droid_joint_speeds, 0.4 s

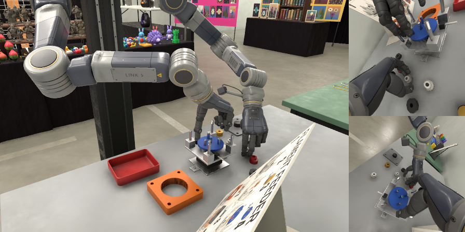R joints 10 61 -77 68 83 -61 -42, 483 92 117, 0 0 -100, 0 100 0, 86, tips 15 -4 124, 24 98 126, 6 97 125, -10 40 66, -22 39 60. L joints 68 50 -98 81 68 -44 -28, 502 230 16, 0 0 -100, -77 64 0, 33, tips 15 -23 124, 24 -71 126, 7 -71 126, -10 -40 66, -21 -39 60. Torso joints 642. Base. Camera 955 -346 472, -75 49 -44, 55 84 0

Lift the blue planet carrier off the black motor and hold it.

[-0.03, -0.15, -0.02, -0.14, -0.04, 0.11, -0.16, 0.12, 0.000, 0.005, 0.000, 0.000, -0.004, 0.002, 0.000, -0.006, 0.000, 0.000, 0.000, 0.000, 0.000, 0.000, 0.000, 0.00, 0.00, 0.00, 0.00, 0.00, 0.00, 0.00, 0.66, 0.000, 0.000, 0.000, 0.000, 0.000, 0.000, 0.000, 0.000, 0.000, 0.000, 0.000, 0.000, 0.000, 0.000, 0.000, 0.000, 0.000, 0.000, 0.000]
